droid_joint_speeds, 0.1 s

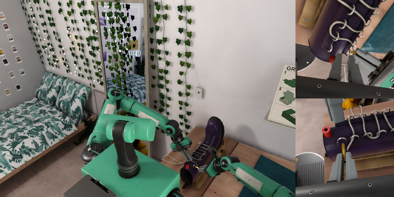R joints 79 50 -97 116 -76 37 -38, 500 -64 895, 1 74 -67, 100 -1 0, 6. L joints 105 34 -115 116 -77 39 93, 499 12 935, 1 -52 -85, 34 -80 49, 13. Torso joints 605. Base. Camera -308 -469 1903, 63 58 -51, 63 -77 -10

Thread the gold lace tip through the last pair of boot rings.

[-0.01, -0.11, 0.02, -0.01, -0.12, -0.02, 0.16, 1.00, -0.18, 0.06, 0.21, -0.01, -0.12, 0.17, -2.00, 0.89, 0.008, 0.000, 0.000, 0.00]
